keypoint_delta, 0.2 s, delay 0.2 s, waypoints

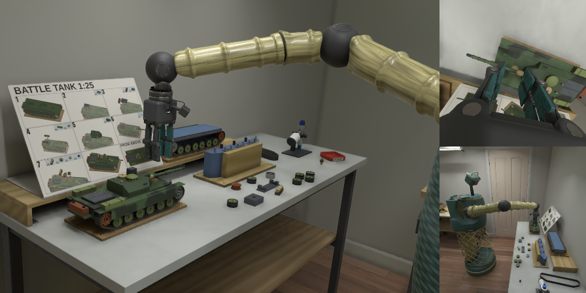R -145 352 1180, -1 100 1, -57 0 -82, 36. Camera 512, 2 26 96, 100 -7 0

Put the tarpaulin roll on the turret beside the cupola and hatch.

R590516538503499508500499491
